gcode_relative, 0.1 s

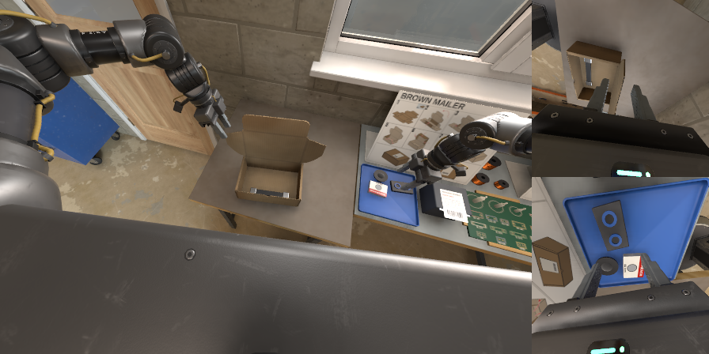R 508 -479 83, 1 14 -99, -100 5 0, 68. L 537 205 230, 0 -31 -95, 100 -2 0, 39. Base. Camera 114 8 725, 46 6 -89, 13 -99 0

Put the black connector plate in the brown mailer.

T1 G91 G1 X0.8 Y-11.0 Z-6.7
